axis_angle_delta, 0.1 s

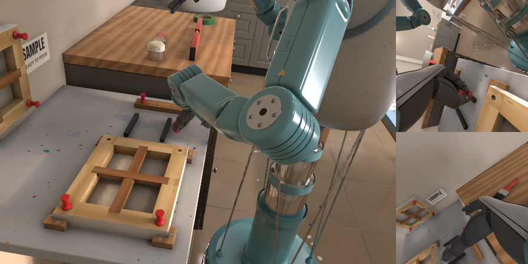R 460 -44 348, 7 87 -49, 86 -30 -41, 96, tips 15 -12 123, 21 106 124, 4 106 125. L 318 216 91, 41 0 -91, -1 100 0, 4, tips 15 -36 124, 23 -54 125, 6 -57 125. Base. Camera -25 917 579, 31 -78 -54, -90 -43 10

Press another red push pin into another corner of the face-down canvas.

right rotation: -0.84 -0.01 -0.55 0.1
left position: -2.4 2.7 -0.7; rotation: 0.09 0.99 -0.04 0.9; gripper: 0.0; thumb: 0.1 -1.3 -0.4; index: -0.1 0.6 -0.2; middle: 0.0 0.7 -0.3
